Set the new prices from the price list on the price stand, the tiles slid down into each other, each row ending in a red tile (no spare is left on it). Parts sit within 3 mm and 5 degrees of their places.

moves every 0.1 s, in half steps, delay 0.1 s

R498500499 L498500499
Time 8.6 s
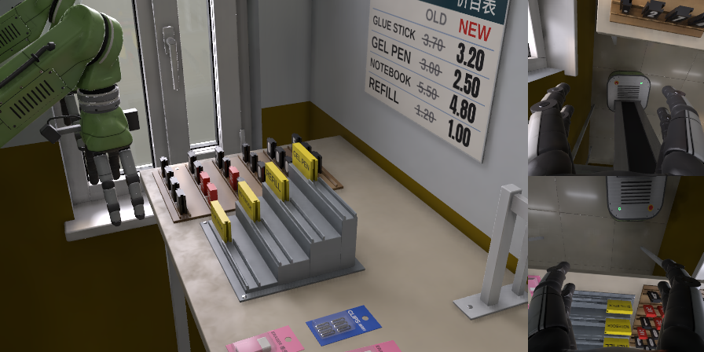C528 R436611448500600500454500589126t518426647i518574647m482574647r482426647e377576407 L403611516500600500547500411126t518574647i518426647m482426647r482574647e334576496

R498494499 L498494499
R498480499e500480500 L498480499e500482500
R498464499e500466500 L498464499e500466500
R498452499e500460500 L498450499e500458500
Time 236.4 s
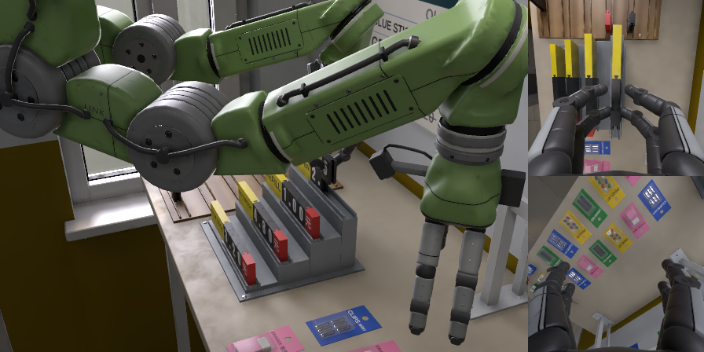C528 R545595368500600500538500592126t518426647i518574647m482574647r482426647e476560387 L521606467489596524594502535023t519519646i518481647m482488645r482512645e453558466

L497510501
L497510501
L497510501
L497508501
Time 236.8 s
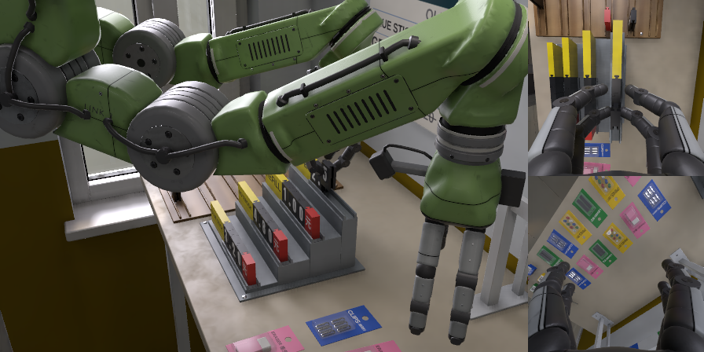C528 R545595368500600500538500592126t518426647i518574647m482574647r482426647e476560387 L522608467489596524594502535023t519519646i518481647m482488645r482512645e453560466

L494510501
L496510499
L497510501
L497508501
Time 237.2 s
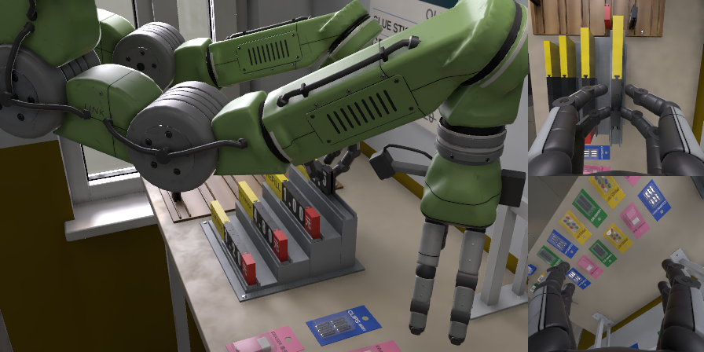C528 R545595368500600500538500592126t518426647i518574647m482574647r482426647e476560387 L521611467489596524594502535023t519519646i518481647m482488645r482512645e453561466

L497508501
L497506501
hold
L497500501
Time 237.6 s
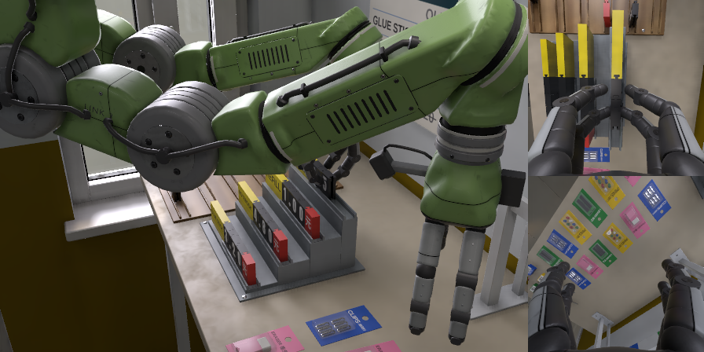C528 R545595368500600500538500592126t518426647i518574647m482574647r482426647e476560387 L522613467489596524594502535023t519519646i518481647m482488645r482512645e452562466

hold
hold
Lm500508497r500492497
Lm500501500r500499500
L496494502t500501500i500499500m500499500r500501500
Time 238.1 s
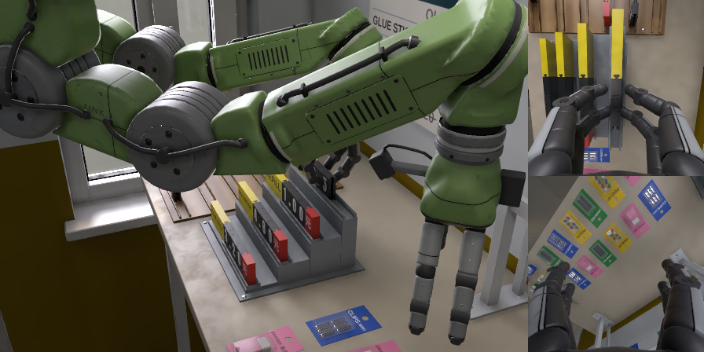C528 R545595368500600500538500592126t518426647i518574647m482574647r482426647e476560387 L522613467490596524594501535023t519519646i518481647m482487645r482513645e453562466

L496484502t500502500i500498500m500499500r500501500
L496462502t500503500i500497500m500498500r500502500
L496442507
L492438526t500501500
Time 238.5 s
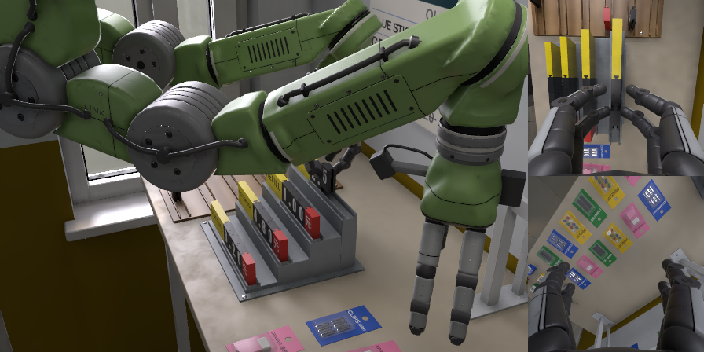C528 R545595368500600500538500592126t518426647i518574647m482574647r482426647e476560387 L521605468490597524594501535028t519522646i518478647m482485645r482515645e453558466

L489446550m500495500r500505500
L484466576502500501500m500495501r500506501
L481486595m500495501
L483506602r500503501
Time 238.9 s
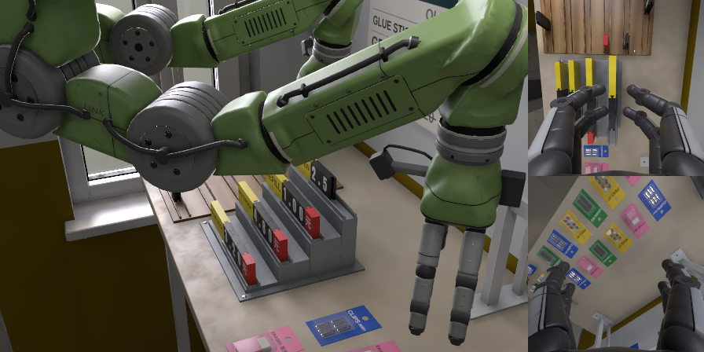C528 R545595368500600500538500592126t518426647i518574647m482574647r482426647e476560387 L519598483490596525594501535029t519522646i518478647m482480646r482520646e450555473

L489522600
L493532598503500499500m500499500
L495536595m500499500r500501500
L496540593
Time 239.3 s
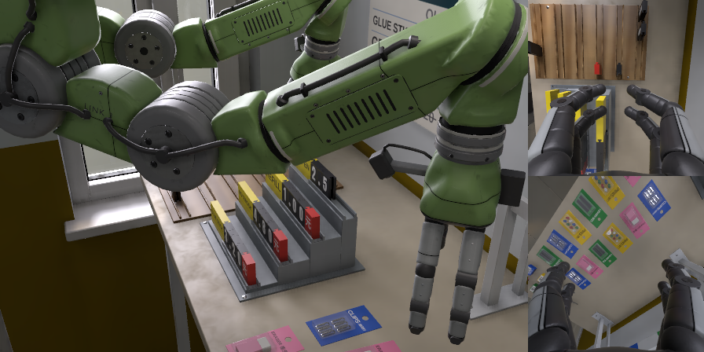C528 R545595368500600500538500592126t518426647i518574647m482574647r482426647e476560387 L518604505489596525594501535029t519522646i518478647m482478646r482522646e449560482

L495544595503500499500
L495546595
L494546592
L497546592
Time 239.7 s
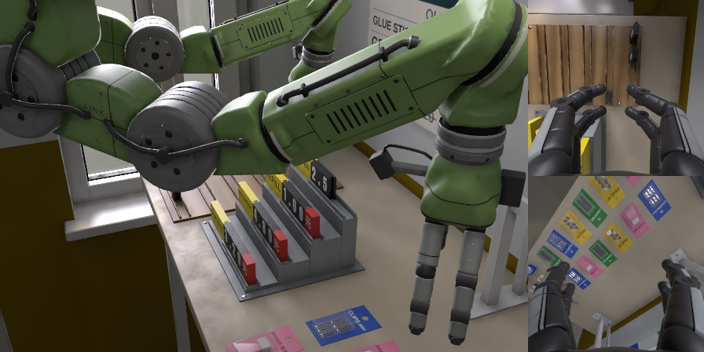C528 R545595368500600500538500592126t518426647i518574647m482574647r482426647e476560387 L517613523489596526594502535029t519522646i518478647m482478646r482522646e449563488

L497546592502500497500
L497546589
L495546583
L496538564
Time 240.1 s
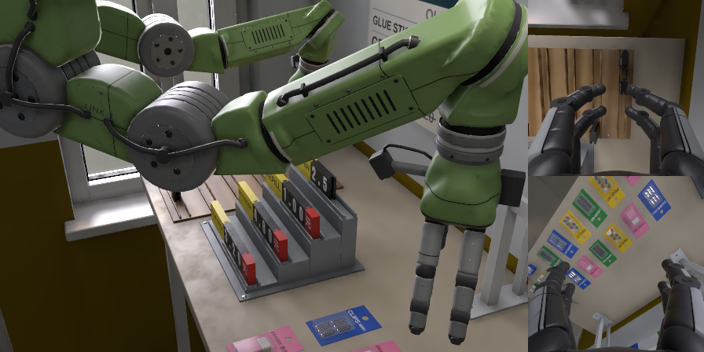C528 R545595368500600500538500592126t518426647i518574647m482574647r482426647e476560387 L517625545489596526594501535029t519522646i518477647m482478646r482522646e452563499

L497528544
L499516523
L499508509
hold
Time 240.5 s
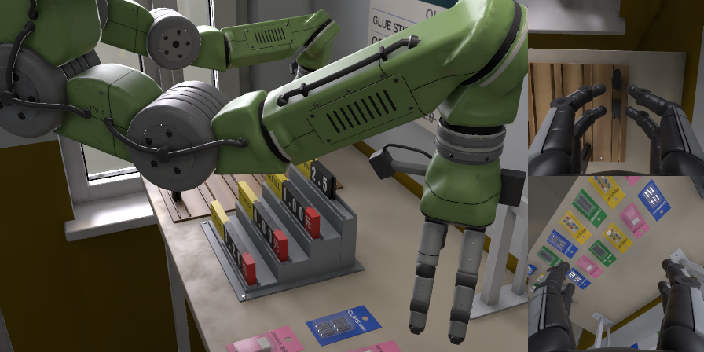C528 R545595368500600500538500592126t518426647i518574647m482574647r482426647e476560387 L517629551490596526594501535029t519522646i518478647m482478646r482522646e453562502

hold
hold
hold
hold
L496514499502500501500t500499500i500502500m500501500r500499500
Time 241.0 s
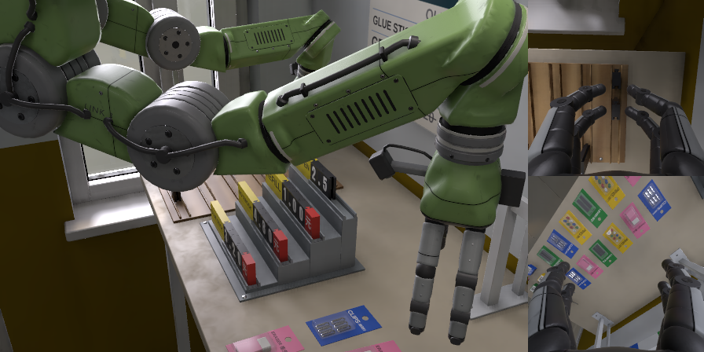C528 R545595368500600500538500592126t518426647i518574647m482574647r482426647e476560387 L517629551490596527594500535029t519522646i518478647m482478646r482522646e453562502

L496528499t500492497i500513496m500512496r500488496
L496530499t500498500i500502500m500502500r500498500
L497520501501498498500t500494498i500509497m500509497r500491497
L498512499t500486495i500520491m500519492r500481492
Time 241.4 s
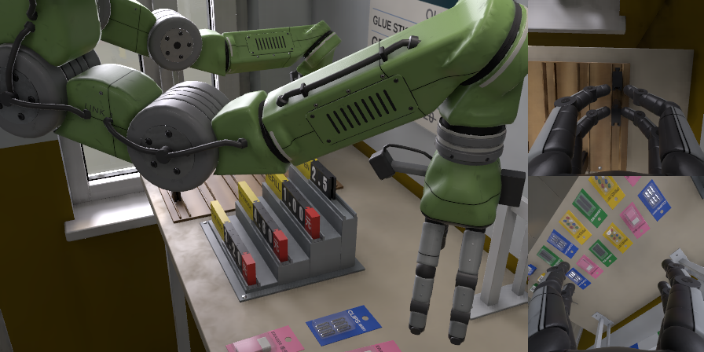C528 R545595368500600500538500592126t518426647i518574647m482574647r482426647e476560387 L517635551489596527593500536017t519518645i518484645m482484645r482516645e454562502

Lt500502501i500496501m500497501r500503501
Li500491503m500492503r500507503
Lt500506503i500490504m500491504r500509504
Lt500503501i500495502m500496502r500504502
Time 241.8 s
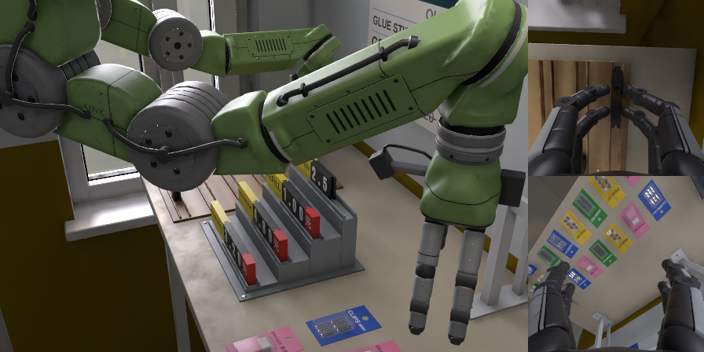C528 R545595368500600500538500592126t518426647i518574647m482574647r482426647e476560387 L517636551489596527593500536022t519519647i518481646m482481647r482519647e454562502

Lt500501500i500499500m500510500r500491500
Lm500517494r500483494
Lm500517494r500483494
Lm500516492r500484492
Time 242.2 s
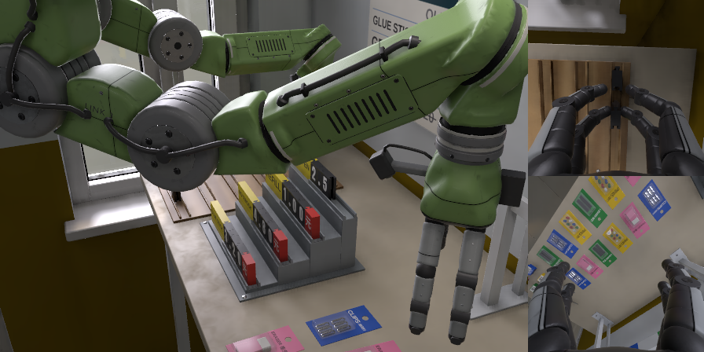C528 R545595368500600500538500592126t518426647i518574647m482574647r482426647e476560387 L517636551489596527593500536024t519520647i518480647m482487646r482513646e454562502

Lm500516492r500484492
hold
Lm500516493r500484493
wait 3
L496492499
L496484499
L497466493
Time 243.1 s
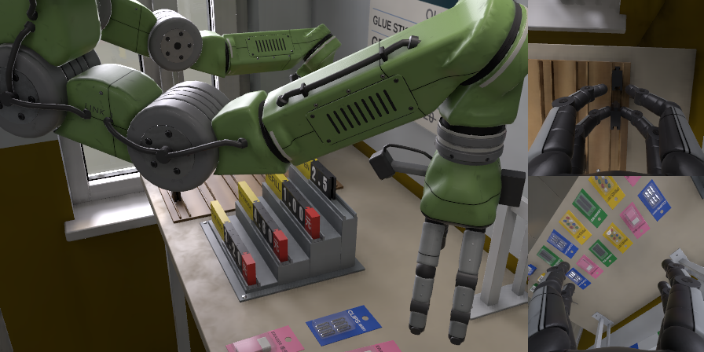C528 R545595368500600500538500592126t518426647i518574647m482574647r482426647e476560387 L517635551490596528593500536024t519520647i518480647m482488645r482512645e454563502

L499448483
L501440455
L502440427
L505444412
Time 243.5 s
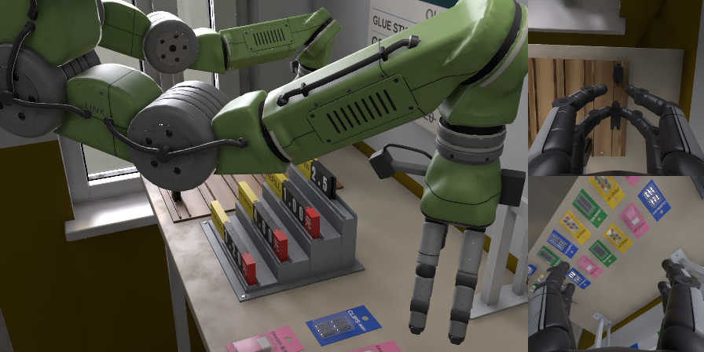C528 R545595369500600500538500592126t518426647i518574647m482574647r482426647e476560387 L518624544490596528593499536024t519520647i518480647m482488645r482512645e451564497

L507450406
L506454403
L506454403
L506452403499500502500
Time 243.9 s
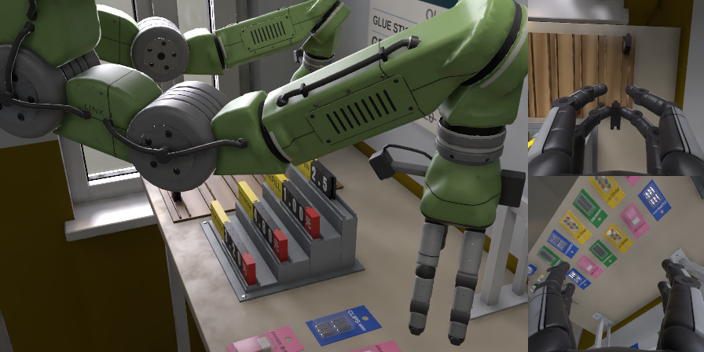C528 R545595368500600500538500592126t518426647i518574647m482574647r482426647e476560387 L519613524490596528593499536024t519520647i518480647m482488645r482512645e451563488

L506452403
L506456403
L506458401
L505464398
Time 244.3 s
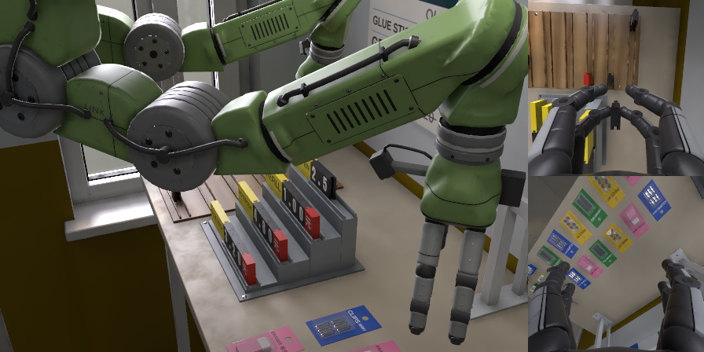C528 R545595368500600500538500592126t518426647i518574647m482574647r482426647e476560387 L521604503490596528593499536024t519520647i518480647m482488645r482512645e452558479

L507468399
L507476399
L505482398
L503492397
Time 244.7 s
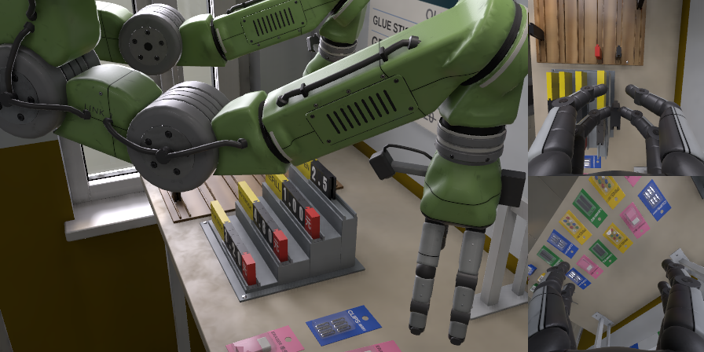C528 R545595368500600500538500592126t518426647i518574647m482574647r482426647e476560387 L523598480490595528593500536024t519520647i518480647m482488645r482512645e454553469

L504498402
L503504423
L502506446
L500506471
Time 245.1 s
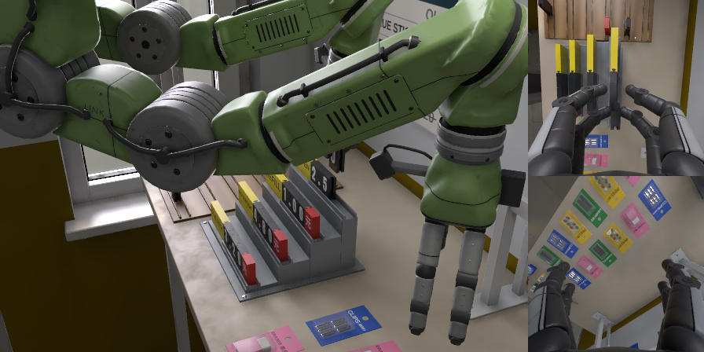C528 R545595368500600500538500592126t518426647i518574647m482574647r482426647e476560387 L524598461489595528593500536024t519520647i518480647m482488645r482512645e457551461

L497504491
hold
L496500499
hold
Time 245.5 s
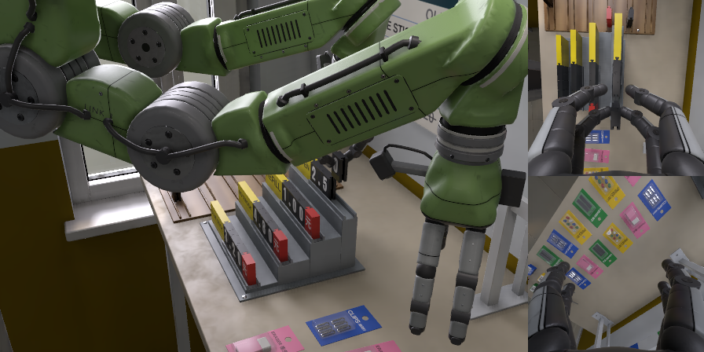C528 R545595368500600500538500592126t518426647i518574647m482574647r482426647e476560387 L525599459489596528593500536024t519520647i518480647m482488645r482512645e457552461

hold
hold
L495500504
L495504508498500499500
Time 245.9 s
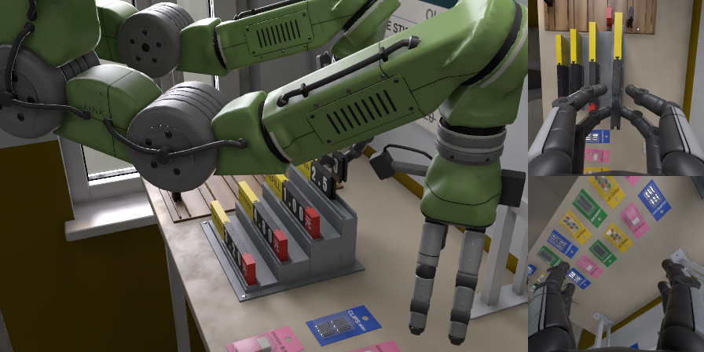C528 R545595368500600500538500592126t518426647i518574647m482574647r482426647e476560387 L525599459490596528593500536024t519520647i518480647m482488645r482512645e457552461

L495506508
L495506508498500499500
L493506507498500499500
L494506506498500499500
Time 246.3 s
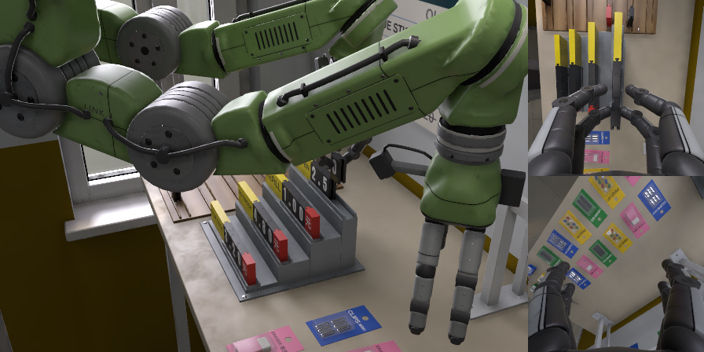C528 R545595368500600500538500592126t518426647i518574647m482574647r482426647e476560387 L524600460490596526593500536024t519520647i518480647m482488645r482512645e456554462

L496504502
L497504501
L497504501
L496504502
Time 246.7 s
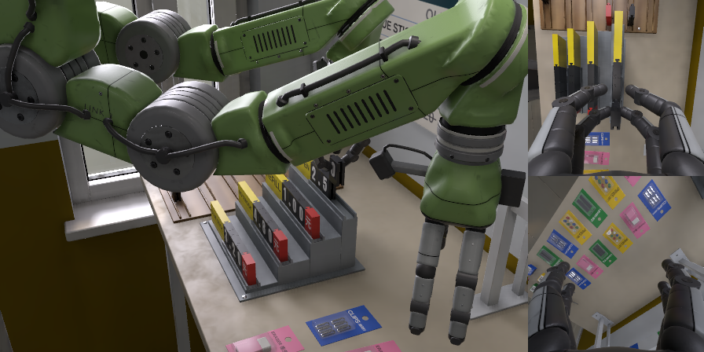C528 R545595368500600500538500592126t518426647i518574647m482574647r482426647e476560387 L524602461490596526593500536024t519520647i518480647m482488645r482512645e456555462

L496506502
L496508502
L497508501
L497510501
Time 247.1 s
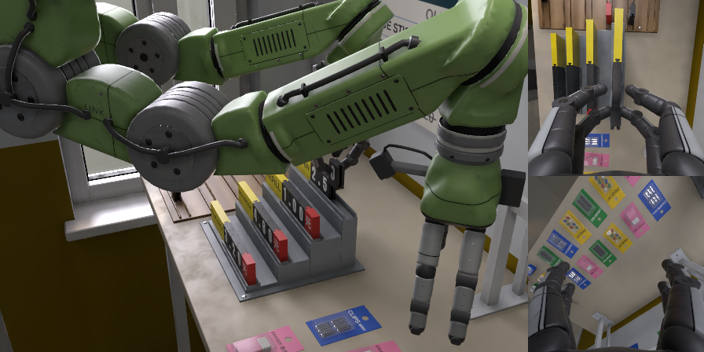C528 R545595368500600500538500592126t518426647i518574647m482574647r482426647e476560387 L524604461490596526593500536024t519520647i518480647m482488645r482512645e456556462

L496510499
L497510501
L497510501
L497510501
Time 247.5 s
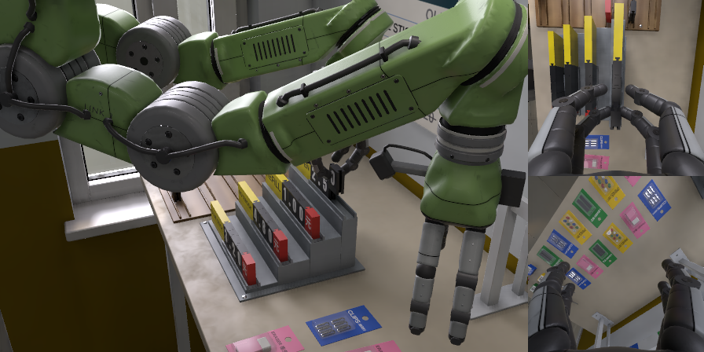C528 R545595368500600500538500592126t518426647i518574647m482574647r482426647e476560387 L524606461490596526593500536024t519520647i518480647m482488645r482512645e455558462

L494508501
L494510501
L497510501
L497510501
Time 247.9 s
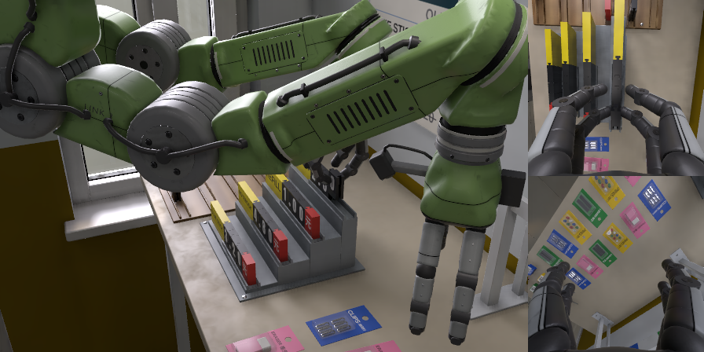C528 R545595368500600500538500592126t518426647i518574647m482574647r482426647e476560387 L524609461490596526593500536024t519520647i518480647m482488645r482512645e455559462

L497510501
L497508501
L497508501
L497510501
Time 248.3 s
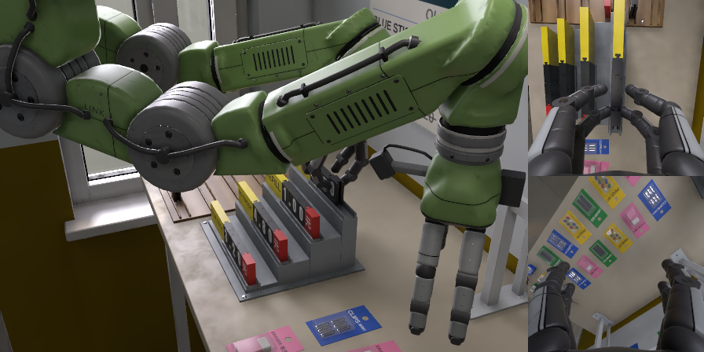C528 R545595368500600500538500592126t518426647i518574647m482574647r482426647e476560387 L524611461490596526593500536024t519520647i518480647m482488645r482512645e455560462

hold
hold
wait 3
L494500501
hold
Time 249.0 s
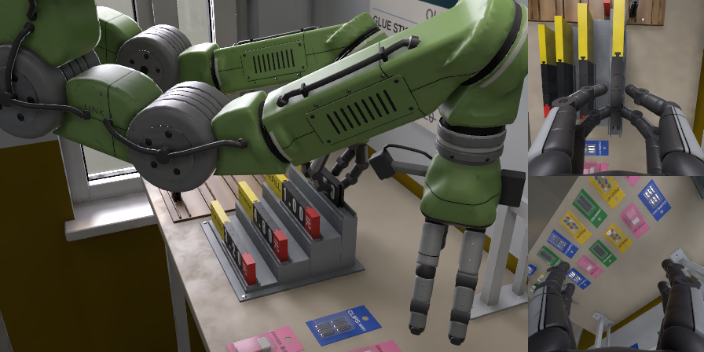C528 R545595368500600500538500592126t518426647i518574647m482574647r482426647e476560387 L524613461490596526593500536024t519520647i518480647m482488645r482512645e455561462

hold
Lm500514494r500486494
Lm500506498r500494498
L496496502m500499500r500501500
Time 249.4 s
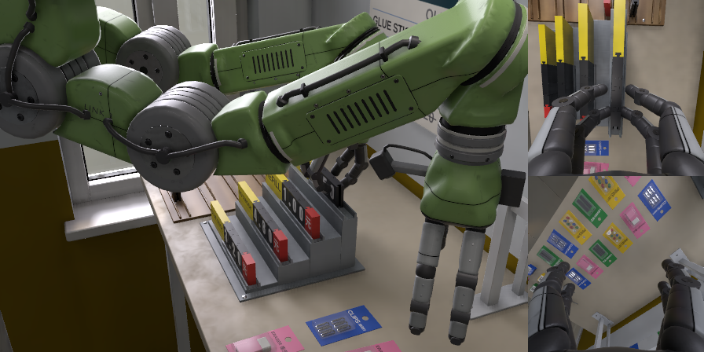C528 R545595368500600500538500592126t518426647i518574647m482574647r482426647e476560387 L524613461490596526593500536024t519520647i518480647m482488645r482513645e455561462

L496488502t500501500i500499500
L496464502t500503500i500497500m500498500r500501500
L494442506t500503500i500497500m500498500r500502500
L488434521t500501500i500499500
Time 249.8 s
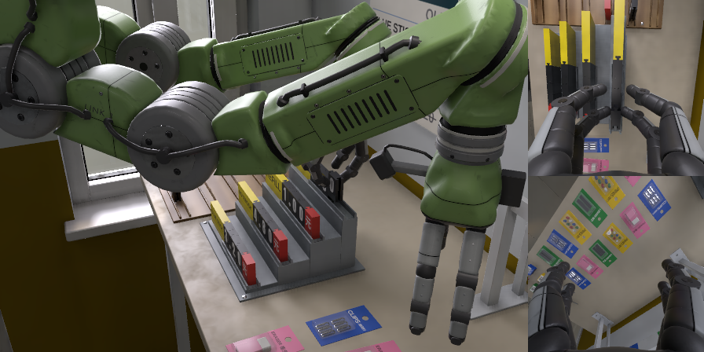C528 R545595368500600500538500592126t518426647i518574647m482574647r482426647e476560387 L524606461491596526593500536029t519523647i518478647m482485646r482515646e455558463

L480438542m500498500r500502500
L472454565t500499500m500495500r500505500
L464472584502500501500m500494501r500505501
L459488595r500505501
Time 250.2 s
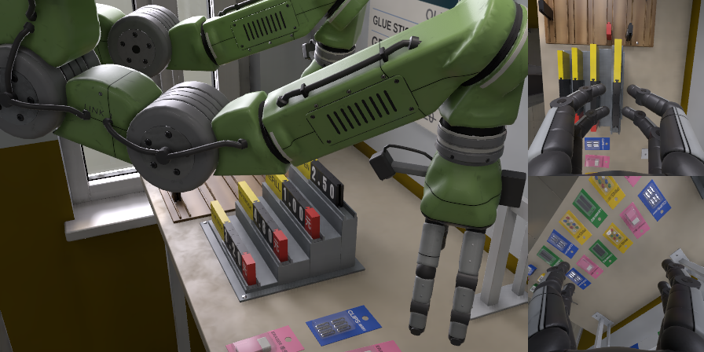C528 R545595368500600500538500592126t518426647i518574647m482574647r482426647e476560387 L518596474491596526594499535028t519522647i518478647m482481646r482519646e449554469

L457502594
L457518591
L457532587502500504500m500499500
L457546580
